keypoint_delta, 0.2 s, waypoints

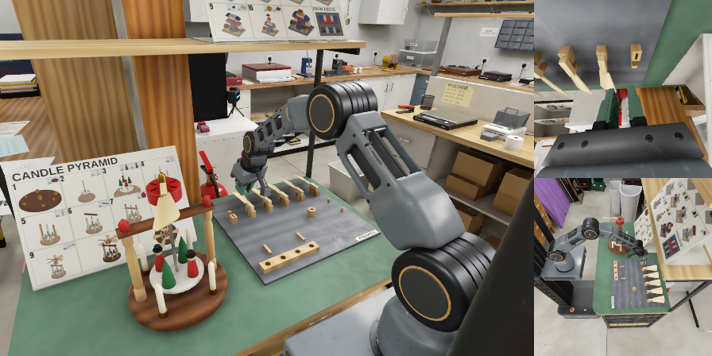R -65 487 851, -26 92 29, -75 0 -66, 17. Base. Camera 622, 1 47 88, 100 -2 0

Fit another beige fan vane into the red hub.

R511554531516498507509499517 B500500500
